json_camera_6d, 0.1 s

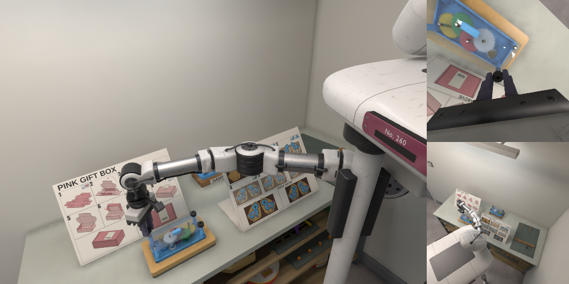R -224 299 812, 9 88 46, -27 47 -84, 22. Base. Camera 730, -9 -88 -46
{"arm": {"position": [-0.224, 0.299, 0.812], "rotation": [0.959, 0.053, -0.277, -0.269, 0.467, -0.842], "gripper": 0.022}, "base": [0.000, 0.000, 0.000]}

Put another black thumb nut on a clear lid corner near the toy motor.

{"arm": {"position": [-0.223, 0.300, 0.812], "rotation": [0.959, 0.053, -0.277, -0.269, 0.467, -0.842], "gripper": 0.000}, "base": [0.000, 0.000, 0.000]}
